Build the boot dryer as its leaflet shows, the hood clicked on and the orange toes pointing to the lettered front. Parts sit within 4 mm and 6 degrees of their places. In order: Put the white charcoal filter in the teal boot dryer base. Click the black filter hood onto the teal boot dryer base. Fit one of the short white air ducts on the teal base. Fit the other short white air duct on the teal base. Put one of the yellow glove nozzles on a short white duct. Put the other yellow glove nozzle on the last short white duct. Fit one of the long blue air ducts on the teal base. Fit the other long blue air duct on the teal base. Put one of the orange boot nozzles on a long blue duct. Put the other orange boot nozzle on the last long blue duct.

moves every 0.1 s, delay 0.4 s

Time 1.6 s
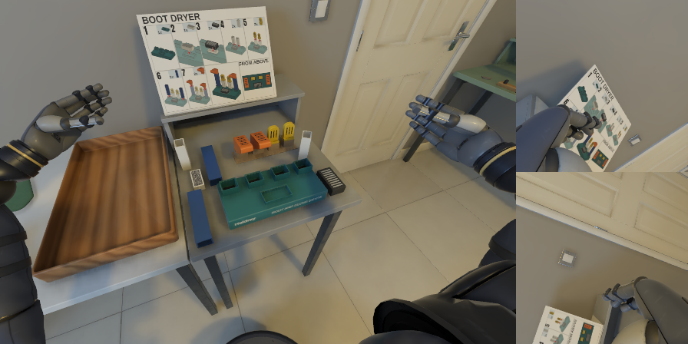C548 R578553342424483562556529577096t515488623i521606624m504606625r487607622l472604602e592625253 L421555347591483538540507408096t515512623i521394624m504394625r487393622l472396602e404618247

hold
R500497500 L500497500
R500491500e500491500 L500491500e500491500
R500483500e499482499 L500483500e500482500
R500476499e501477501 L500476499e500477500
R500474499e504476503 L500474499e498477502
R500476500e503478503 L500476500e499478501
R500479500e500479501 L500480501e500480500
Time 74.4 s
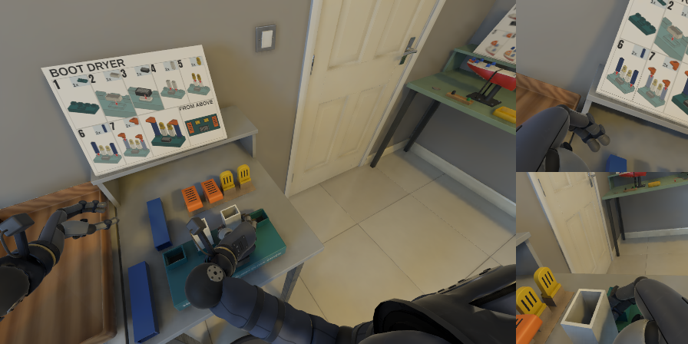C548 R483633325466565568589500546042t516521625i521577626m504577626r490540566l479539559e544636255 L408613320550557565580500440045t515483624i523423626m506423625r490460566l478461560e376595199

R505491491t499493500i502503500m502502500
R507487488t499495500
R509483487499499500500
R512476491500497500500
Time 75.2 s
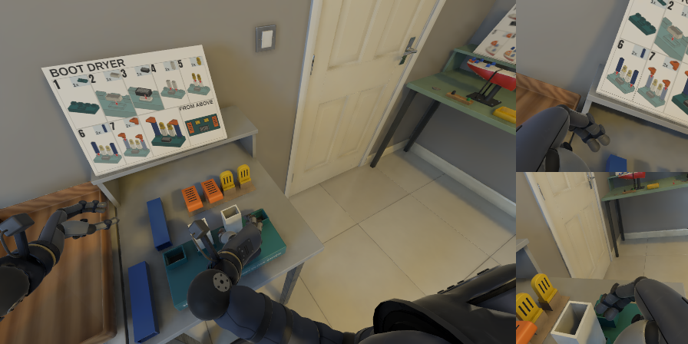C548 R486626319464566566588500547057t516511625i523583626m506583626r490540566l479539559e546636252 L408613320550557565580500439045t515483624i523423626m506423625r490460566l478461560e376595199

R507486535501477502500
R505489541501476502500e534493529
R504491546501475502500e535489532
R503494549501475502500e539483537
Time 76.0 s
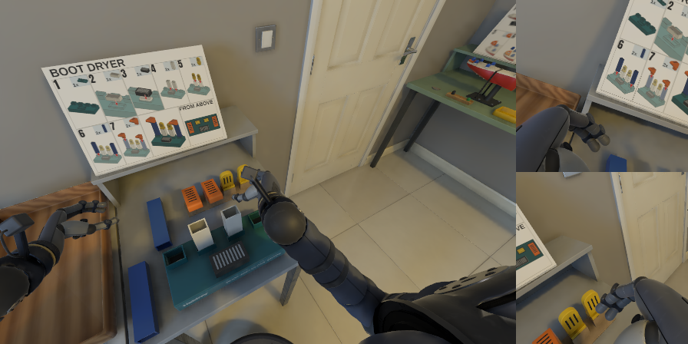C548 R492612342432563537549501587057t516511625i523583626m506583626r490540566l479539559e566633270 L408613320550557565580500440045t515483624i523423626m506423625r490460566l478461560e376595199

R504505544501478502500
R504507537501481502500
R504508530500483502500
R504509524500485501500
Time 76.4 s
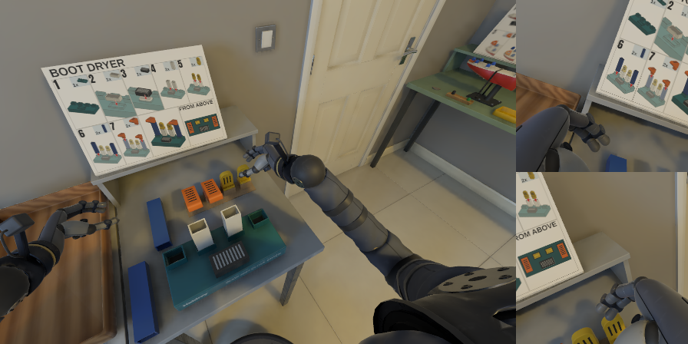C548 R492611362422561510514501599057t516511625i523583626m506583626r490540566l479539559e581622287 L408613320550557565580500440045t515483624i523423626m506423625r490460566l478461560e375595199

R503510521500486501500
R502511518500486501500
R501513517500485501500
R500519514501485501500
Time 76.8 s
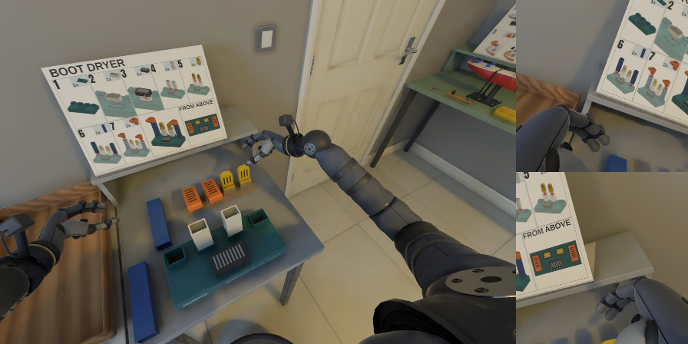C548 R494614376421559487485500599057t516511625i523583626m506583626r490540566l479539559e587610299 L408613320550557565580500440045t515483624i523423626m506423625r490460566l478461560e376595199

R498523511501486501500
R496522505501491501500
R496517500501496500500
R498510498
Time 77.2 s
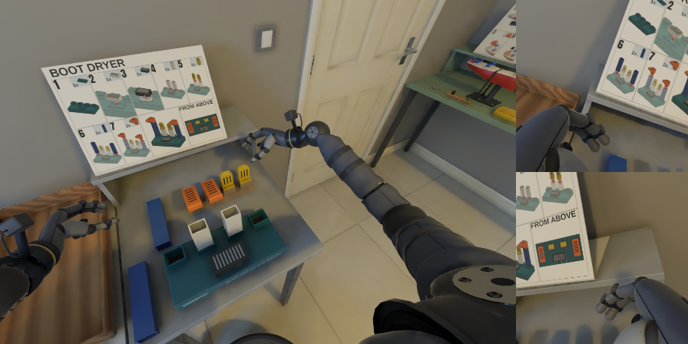C548 R495619383424558470463500593057t516511625i523583626m506583626r490540566l479539559e582606307 L408613320550557565580500440045t515483624i523423626m506423625r490460566l478461560e376595199

hold
hold
hold
R499502500t499508500i500492500m500491500
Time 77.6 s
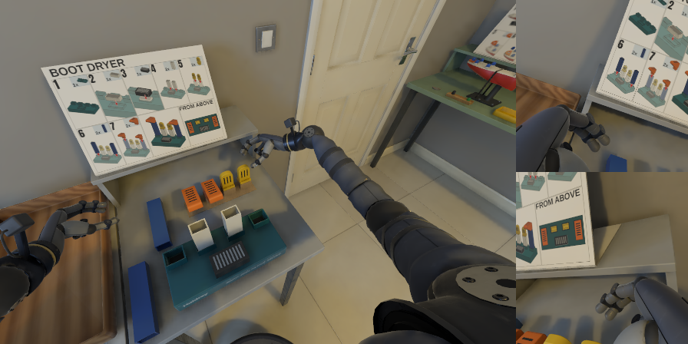C548 R493627385428558462452499588057t516511625i523583626m506583626r490540566l479539559e574607310 L408613320550557565580499440045t515483624i523423626m506423625r490460566l478461560e376595199

R498504499t499511500i500489500m500489500
R497506499i500494500m500494500
R498506499i500495499m500496499
R498506498t500502499m500497499
R498506498t501507498i500494499m500494498r500501498l500500499
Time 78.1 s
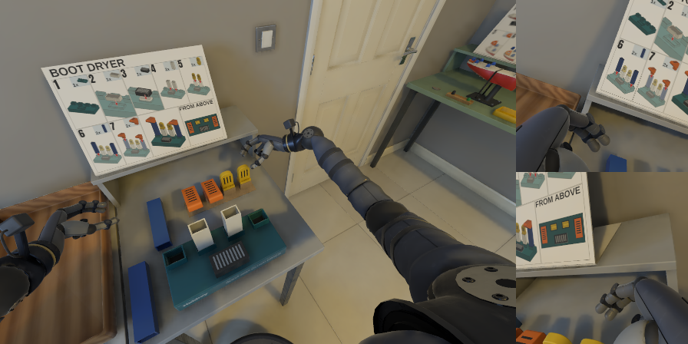C548 R493628385428558462453498588053t515512625i523581626m506580626r490540566l479539559e574607310 L408613320550557565580500440045t515483624i523423626m506423625r490460566l478461560e376595199

R496511498t500503499i500499500m500499500r500501500l500499500
R494515497t500499501m500501501r500500501l500500501
R493515497
R495512497500501500500m500501500
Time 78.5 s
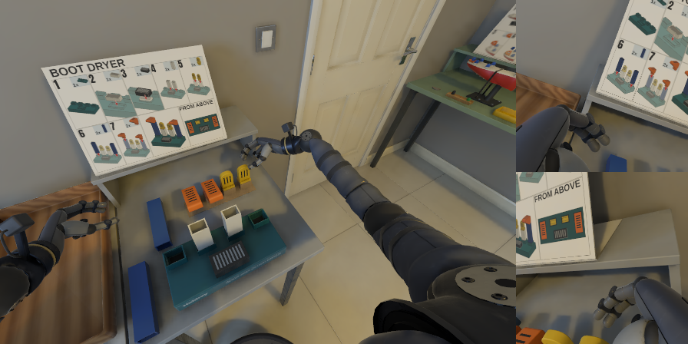C548 R492630384428558462453499588035t515522625i523572625m506572625r490540566l479539559e573608310 L408613320550557565580500440045t515483624i523423626m506423625r490460566l478461560e376595199

R497508498t500499500
R498504499
R499502500
hold
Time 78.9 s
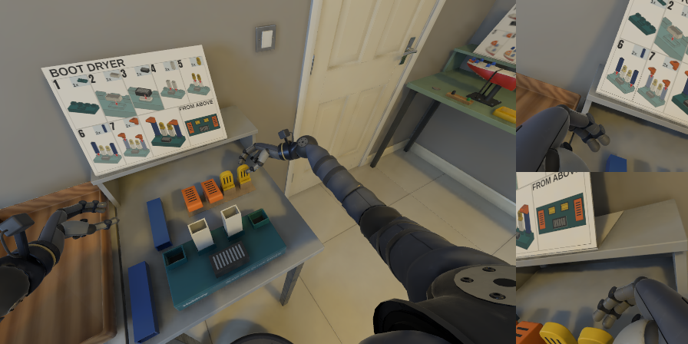C548 R490636383428558462453499588033t515523624i523571625m506571625r490540566l478539560e571610309 L408613320550557565580500440045t515483624i523423626m506423625r490460566l478461560e376595199

hold
hold
Rt502513500i498494501m498493502
hold
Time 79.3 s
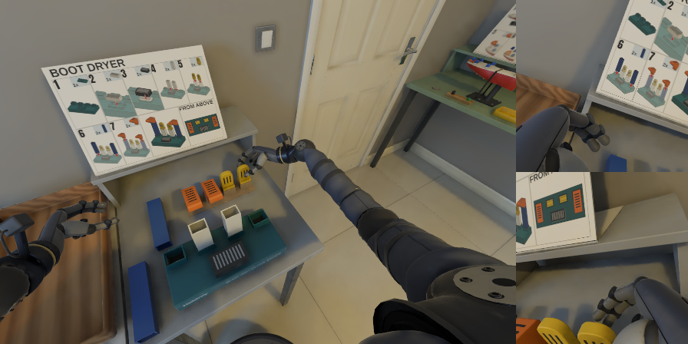C548 R489638383427558463453499588034t515522625i523571625m506571625r490540566l478539560e570611308 L408613320550557565580500440045t515483624i523423626m506423625r490460566l478461560e376595199

Rt501510500i499494500m498492500
Ri499492500m500492499
Rt500503500m500494499
Rt499504499i500495499m500494498
Rt499507498i500493498m500493497
